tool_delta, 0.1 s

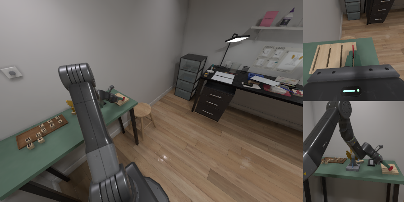R -279 565 746, 49 62 61, 78 0 -62, 3. Base. Camera 1425, 0 62 78, 100 0 0

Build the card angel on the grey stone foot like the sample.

R516499473500500500497 B500500500
